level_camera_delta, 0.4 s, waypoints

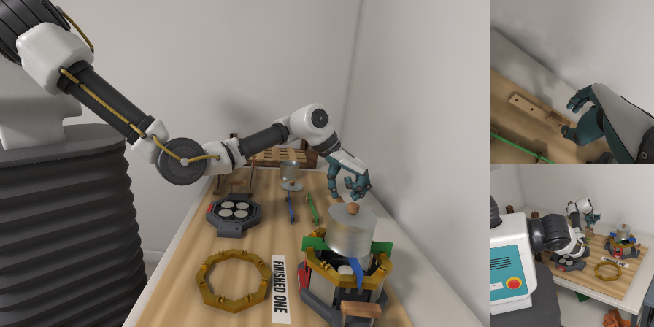R 266 295 577, 4 100 -1, 100 -4 -9, 32, tips 15 23 124, 23 70 126, 6 70 125, -10 40 66, -21 39 59. Base. Camera 391, 0 35 94, 100 -1 0

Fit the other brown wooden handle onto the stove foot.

R500523500500500500501t500500500i500500500m500500499r500500500l500500499 B500500500
